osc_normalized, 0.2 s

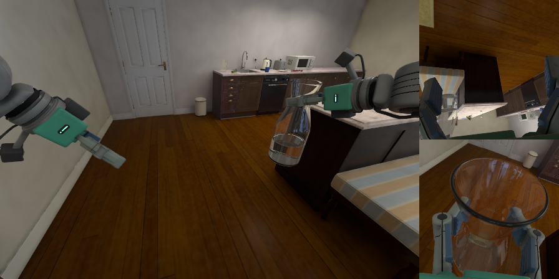R 576 -233 281, 81 47 -34, 50 -86 0, 54. L 438 249 196, 41 -34 -85, 64 77 0, 116. Base. Head 0 30. Camera 134 15 410, 86 -1 -50, 0 -100 1

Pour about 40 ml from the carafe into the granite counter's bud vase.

[-0.023, -0.010, 0.006, 0.003, -0.006, -0.001, 0.24, -0.021, -0.008, 0.006, 0.002, -0.006, 0.000, -1.00, 0.018, -0.056, -0.184, 0.000, 0.000]
